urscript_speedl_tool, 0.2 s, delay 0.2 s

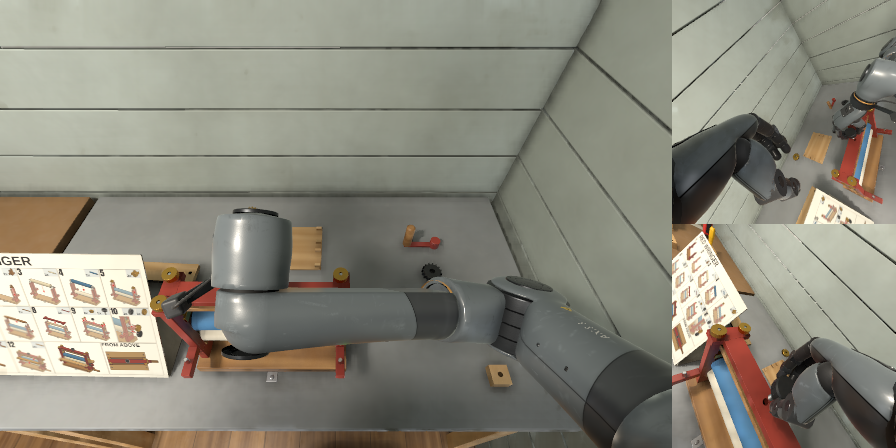R -145 447 265, 0 100 1, -49 -1 87, 29, tips 16 24 123, 25 69 125, 6 70 125, -14 43 56. L -351 162 249, 0 100 1, -57 1 -82, 37, tips 17 -20 124, 26 -74 125, 6 -74 125, -13 -40 67. Base. Head 0 50. Camera 771, 0 77 64, 100 0 0

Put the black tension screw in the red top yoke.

speedl(in_tool([0.000, -0.019, 0.042, -0.08, -0.10, -0.04]), a=5) # right
rq_move(219) # right
set_thumb([0.000, 0.000, 0.000]) # right
set_index([0.000, 0.000, 0.000]) # right
set_middle([0.000, 0.000, 0.000]) # right
set_ring([0.000, 0.000, 0.000]) # right
speedl(in_tool([0.000, 0.000, 0.000, 0.00, 0.00, 0.00]), a=5) # left
rq_move(156) # left
set_thumb([0.000, 0.000, 0.000]) # left
set_index([0.000, 0.000, 0.000]) # left
set_middle([0.000, 0.000, 0.000]) # left
set_ring([0.000, 0.000, 0.000]) # left
set_base([0.000, 0.000, 0.00])
set_head([0.00, 0.00])
